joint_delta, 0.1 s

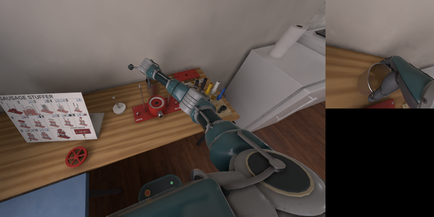R joints 57 15 -49 53 16 -71 60, 744 -159 113, 0 0 -100, 87 -49 0, 96, tips 15 -11 123, 22 104 125, 4 100 126, -12 96 122, -28 95 107. Torso joints 759. Base. Camera 125 -26 698, 53 -18 -83, -33 -94 0

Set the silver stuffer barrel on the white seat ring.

R498558506646545424460487t500545503i498476504m501480499r500493501l500499500 B500500500
